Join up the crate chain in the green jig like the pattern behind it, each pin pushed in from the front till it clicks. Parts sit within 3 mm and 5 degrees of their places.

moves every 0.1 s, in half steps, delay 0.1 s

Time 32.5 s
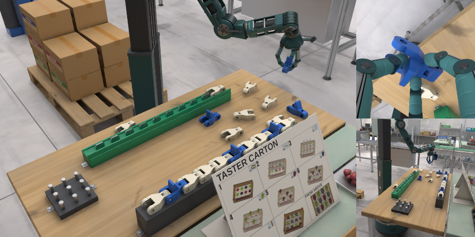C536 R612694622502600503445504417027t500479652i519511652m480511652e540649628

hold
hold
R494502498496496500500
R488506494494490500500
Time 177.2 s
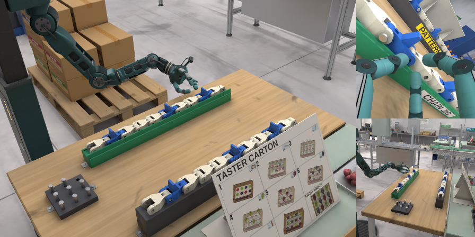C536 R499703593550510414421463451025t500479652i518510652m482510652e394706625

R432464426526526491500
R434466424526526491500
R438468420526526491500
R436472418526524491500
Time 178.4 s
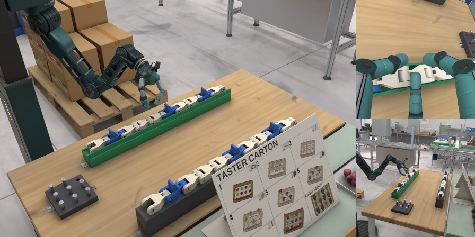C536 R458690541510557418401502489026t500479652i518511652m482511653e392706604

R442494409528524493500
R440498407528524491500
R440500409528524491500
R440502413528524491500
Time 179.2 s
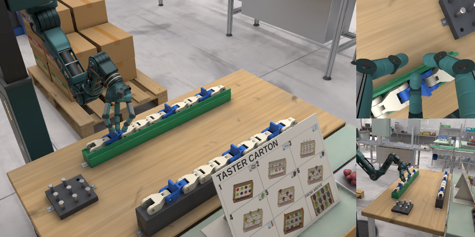C536 R432691505496585448404511526026t500479652i518511652m482511653e390694574

R430516424526522491500
R428516426526524493500
R426520426528524493500
R424522426528524491500
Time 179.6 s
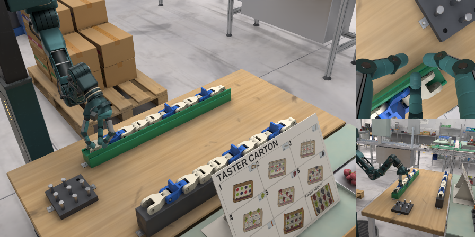C536 R417695489494594467411509544026t500479652i518511652m482511653e383687561

R424522426528522491500
R424520430526522491500
R424520432524522491500
R427522438524522491500
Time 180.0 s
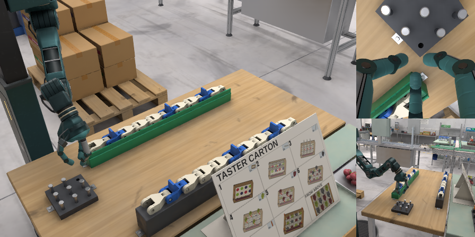C536 R401699475497599488420504559026t500479652i518511652m482511653e373677548

R445516453518516494500
R465510471512510496500
R486506488
hold
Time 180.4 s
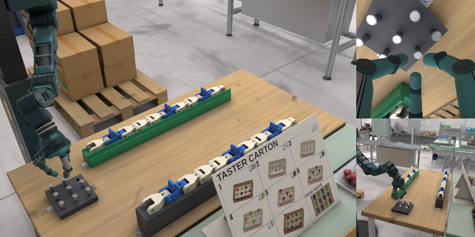C536 R391702466500600501427500568026t500479652i518511652m482511653e366665540

hold
hold
R498504502
R498510502
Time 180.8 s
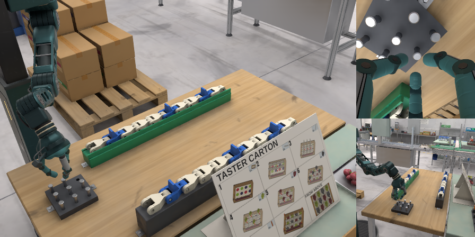C536 R391703466500600500426500568026t500479652i518511652m482511653e366665540

R498520502
R498528504
R498534504
R498530502498502500500
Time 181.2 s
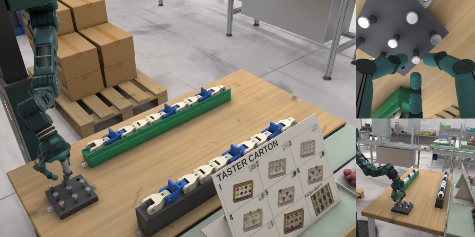C536 R391707467500600500426500568026t500479652i518511652m482511653e366667541

R500522500
R500512500
hold
hold
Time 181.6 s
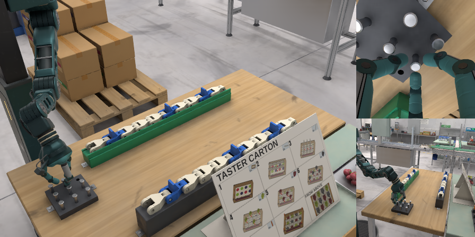C536 R390711467500600500427500568026t500479652i518511652m482511653e365670542

Rt500502500i498499500m502499500
Rt500505500i496497500m504497500
hold
Rt500505500i495497500m505497500
Rt500505500i495497500m505497500
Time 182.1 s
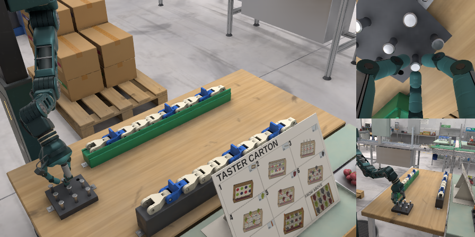C536 R390711467500600499427500568019t500483652i516509653m485509653e365670542

Ri495497500m505497500
Rt500501500i499499500m501499500
Rt500504498i493496496m507496496
Rt500509495i487493492m513493492
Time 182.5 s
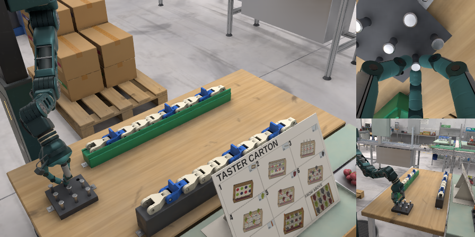C536 R390711467500600499427500568013t500485653i513507654m487507654e365670542

Rt500513493i483490489m517490489
Rm516491490
hold
hold
R500494500
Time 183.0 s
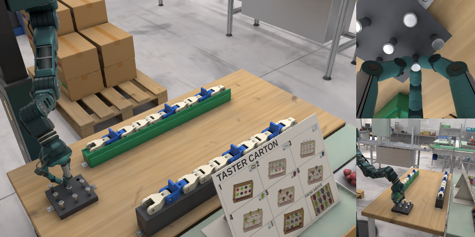C536 R390711467500600499427500568010t500487652i512507652m489506652e365670542

R500486500
R500472500
R504462504500498500500
R514454516494496502500
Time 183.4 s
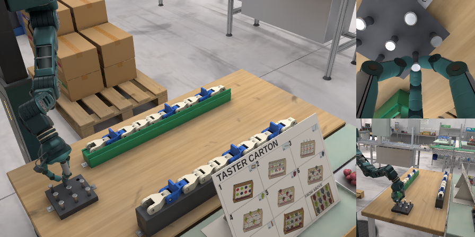C536 R390709467500600500427500568010t500487652i512507652m489506652e365669542

R529452533488492504500
R551458555480486504500
R566464576474480505500
R572470588470478507500
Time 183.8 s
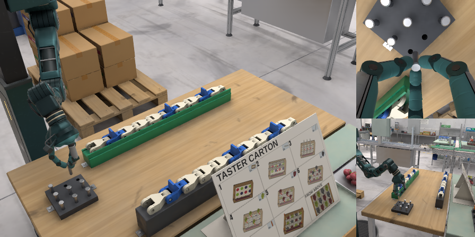C536 R398698475499599488422506562010t500487652i512507652m489506652e369674545

R574470588468478505500
R572474588468478505500
R570476588470478505500
R570478590470480505500
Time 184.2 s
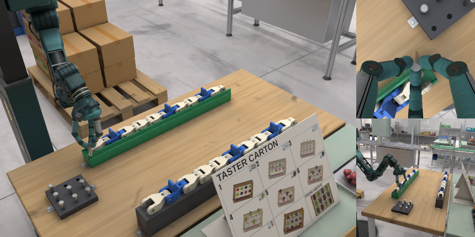C536 R413692492498594465413516546010t500487652i512507652m489506652e378688559

R570480590470480505500
R568488592470478505500
R564492594470478505500
R562500597468478505500
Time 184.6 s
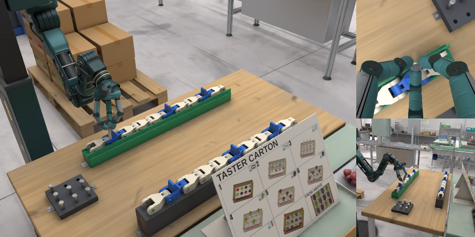C536 R427688511502583445406521528010t500487652i512507652m489506652e385697574

R562504599468478505500
R560510599468478505500
R558512599468478505500
R556516599470478505500
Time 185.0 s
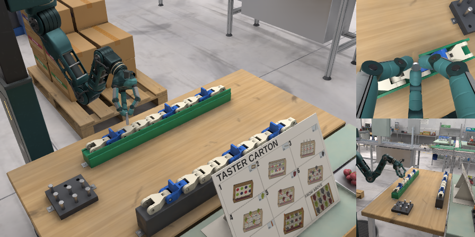C536 R440689531509568428403521508010t500487652i512507652m489506652e386706593

R554518599470476505500
R552518597470476505500
R552520597470478505500
R554522595470478503500
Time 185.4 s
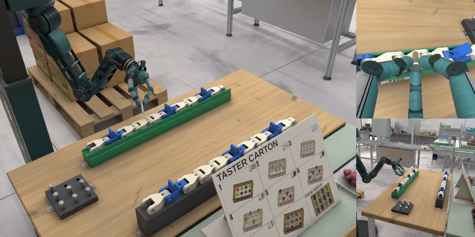C536 R452692551520551417402517487010t500487652i512507652m489506652e380712608

R556524595470476503500
R556526591470476505500
R558528587470476505500
R564530584470476505500
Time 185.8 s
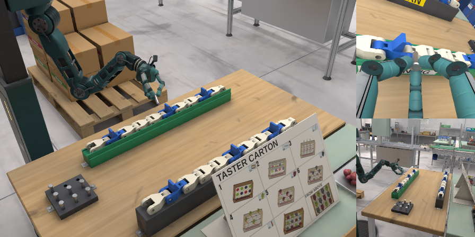C536 R464697571532533411405508469010t500487652i512507652m489506652e373715617

R566532578470476505500
R559528561476480503500
R547524543482484504500
R541520535484486502500
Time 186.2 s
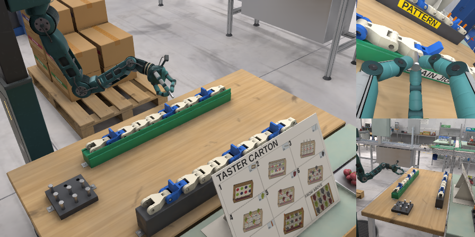C536 R477702585545517412411498454010t500487652i512507652m489506652e373714620

R543522533484486502500
R557528537480482504500
R569534540476480505500
R561530533480482506500
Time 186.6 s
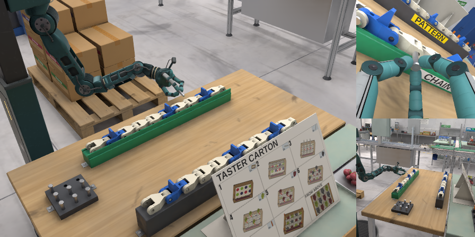C536 R488707593554506416417489445010t500487652i512507652m489506652e377713622

R541520523488488504500
R520508510494494502500i484490489m515492491
hold
R500500500500498500500
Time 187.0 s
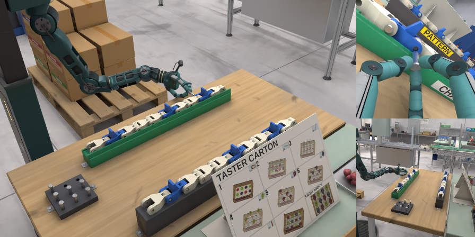C536 R496710597560500420421482441010t500487652i512507652m489506652e382711623

hold
hold
R500500496
R502500494
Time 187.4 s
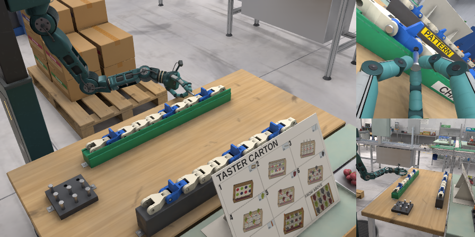C536 R496710597561500420422482440010t500487652i512507652m489506652e382711623

R506500490498502498500
R510500486
R510500486i484490490
R510500486
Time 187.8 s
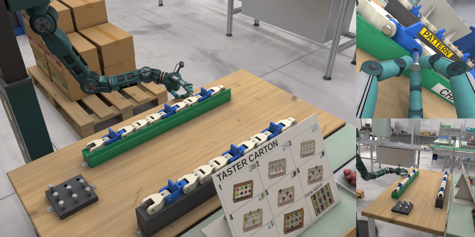C536 R497711595560499420421482441010t500487652i512507652m489506652e383711622

R510500486
R512500484i484489490
R512500484i484489490
R512500482i484489490m515492491
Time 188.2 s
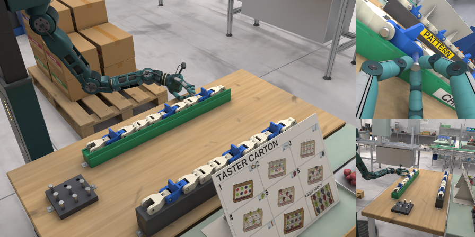C536 R499711592560499420421482441010t500487652i512507652m489506652e385710621

R510500486i484489490
R508498490i484489490
Ri484489490
R502500496i484489490
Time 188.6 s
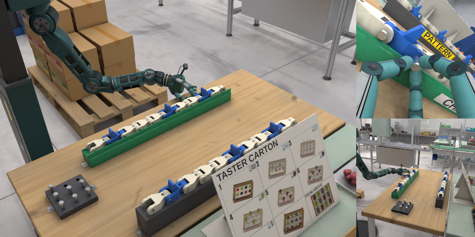C536 R501710590560499420421482441010t500487652i512507652m489506652e387709621

Ri484489490
Ri484489490
Rt500508496i488492493m511494494
Rt500503499i496497498m504498498
Rt500499500i501500500m499500500
Rt500499500
Rt500498500i501501500m499501500
Rt500498500i502501500m498501500
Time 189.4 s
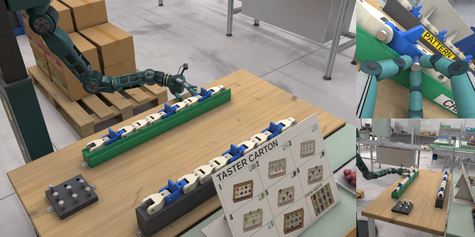C536 R502710589560499420421482441013t500485652i513508652m487507652e387709620

Rt500496500i503502500m497502500
hold
Rt500498500m497501500
Rt500499500
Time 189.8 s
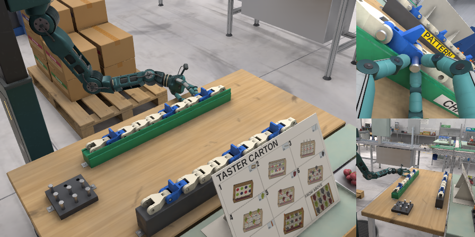C536 R502710589560499420421482441020t500481652i516509652m484509652e387709620

hold
R496500506
R490500512498500504500t500499500
R488498514492500512500i501500500
R490496512486500520500t500502500i497499500m502499500
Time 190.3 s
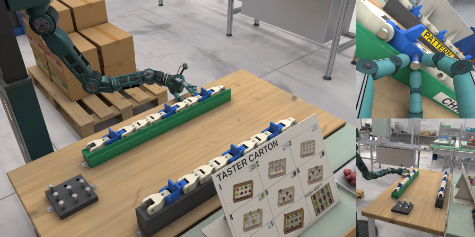C536 R500711591560499420421480441022t500481652i516510653m484510652e386710621

R494494512479500528500t500504500i496497500m504498500
R494496510479500532500
R496494508481500526500t500504500i495497500m504498500
R496496504488500520500t500504500i495497500m504498500
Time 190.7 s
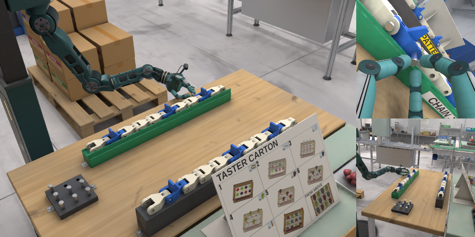C536 R499710593560500420427460445015t500484652i513508653m486508652e386710622

R498496502494500510500t500504500i495497500m504498500
R500498500498500504500t500504500i495497500m504498500
R502500498t500504500i495497500m504497500
R504500494t500504500i495497499m504497500
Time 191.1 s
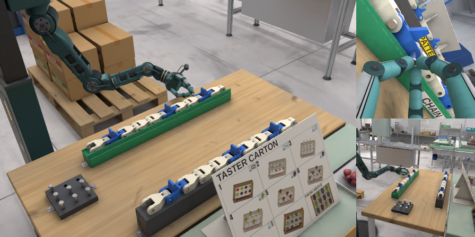C536 R498709593560500420431450448005t500488652i508505653m490506653e387710622

R506500490t500504500i497498499m505497500
R510500484t500505500
R514500480t500502499i496498498m503498498
R517500476t500504498i492496497m506497497
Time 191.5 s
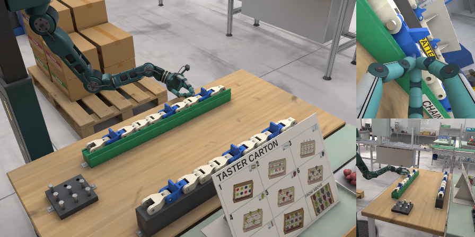C536 R500709591560500420431450448000t500492653i507504654m493504653e388709622

R519500474t500509495i486492492m512493493
R519500474t500520488i474485480m525486481
R517500478t500529479i464479464m535480467
R514500480t500529479i463479463m535480466
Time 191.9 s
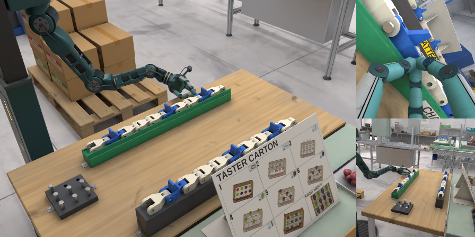C536 R502709588560500420431450448000t500493652i505503653m494503652e390708621

Ri464479464
R508500488
hold
hold
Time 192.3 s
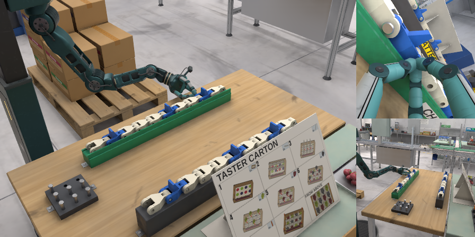C536 R503709588560500420431450448000t500494651i505503653m495503651e391708620

R504500492
R500500498t500527481i464479465m534480468
R490500512t500518487i474485476m525486479
R479494524t500500496i495497492m504497494
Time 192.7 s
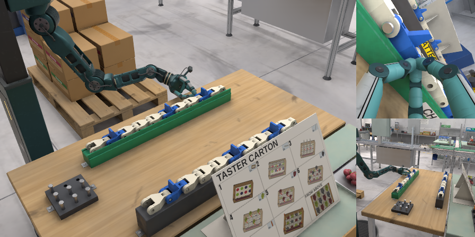C536 R502709588560500420431450448000t500494651i505503653m495503652e390708620

R475476531t500487501i511506499m489506500
R479452530t500486501i513507500m487507501
R488428520t500488503
R496416506
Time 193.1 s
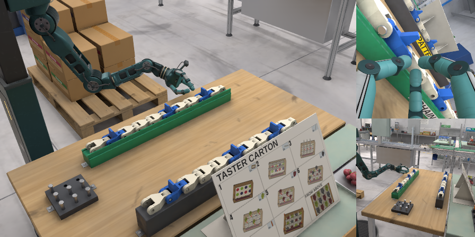C536 R498703594560500420431450448017t500482652i514508651m486508651e387709622

R500428500
R500452498
R500478500
R500490500
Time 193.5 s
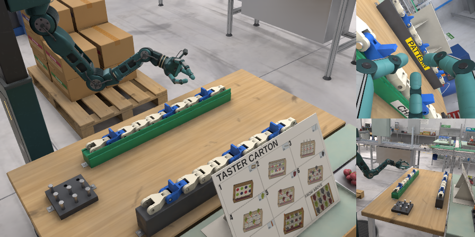C536 R498690594560500420431450448026t500479653i518511652m482511652e391707623

hold
R500500500
B499500501
B492500509
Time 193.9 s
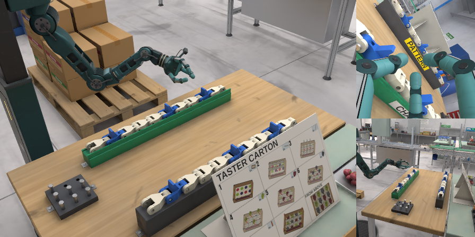C536 R498689594560500420431450448026t500479653i518511652m482511652e391707623

B480500524
R496498500 B465499543
B453497558
R492494500 B444496568
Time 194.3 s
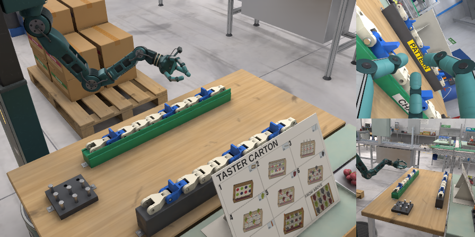C536 R491690601566500425435450442026t500479653i518511652m482511652e384707622

B440496570
B441496568
B447497562
B456498552
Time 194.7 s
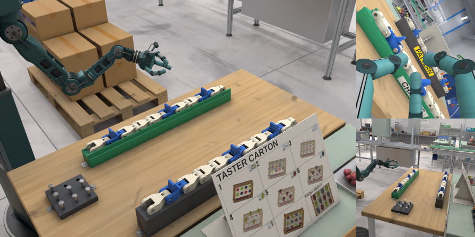C536 R470689616580500440448451430026t500479653i518511652m482511652e363707615

R504502500 B468498537
B483499521
B495499500
R506504502 B501499481
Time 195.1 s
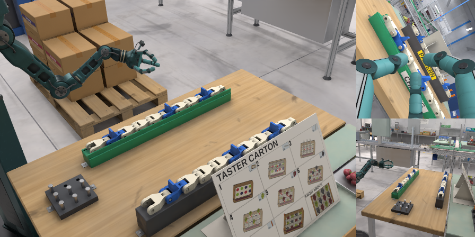C536 R460689620585500448455451426026t500479653i518511652m482511652e351707608

B501499464
R502500494 B501499449
B500499438
B500499431
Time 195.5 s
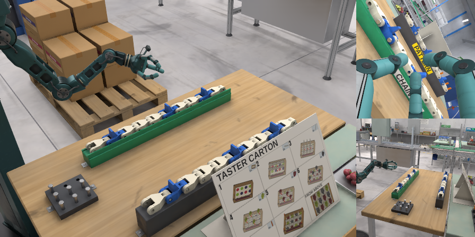C536 R465689607580500440448450430026t500479653i518511652m482511652e354707604

B499499429
B500499430
B500499437
B500499448
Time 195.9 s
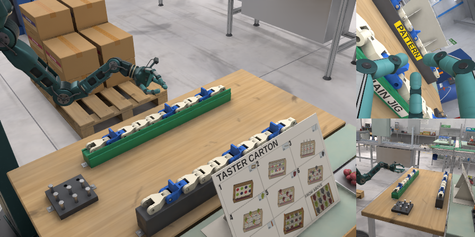C536 R469689570565500424434450444026t500479653i518511652m482511652e360707594

B499499463
B499499479
R498500504
hold
